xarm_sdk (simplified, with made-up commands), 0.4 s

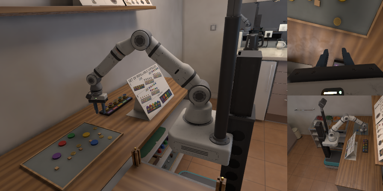R 633 162 85, 0 0 -100, 96 29 0, 39. Base. Camera -134 900 625, 47 -79 -40, -87 -48 -8
arm.set_servo_cartesian([633.2, 162.3, 84.9, -180.0, 0.0, 106.7])
arm.set_gripper_position(298)
base.move(0.0, 0.0, 0.0)

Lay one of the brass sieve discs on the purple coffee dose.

arm.set_servo_cartesian([620.9, 237.3, 69.1, -180.0, -0.2, 100.4])
